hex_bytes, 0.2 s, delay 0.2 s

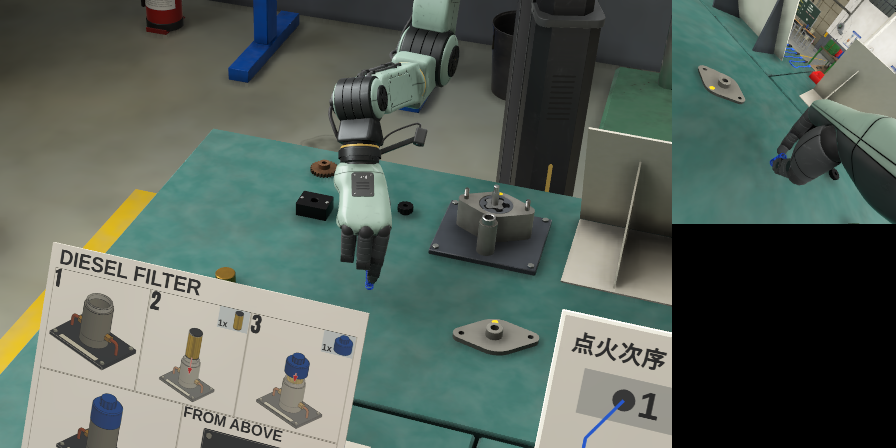R 76 1044 1395, 0 100 -6, 2 -6 -100, 0, tips 19 41 148, 22 68 150, 8 52 83, -13 48 74. Base. Camera 1099, 1 57 82, 100 -2 0

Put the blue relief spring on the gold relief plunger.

9A172E7057F67FE7D3FFF8008008008008008008018017D88008087ED800800800
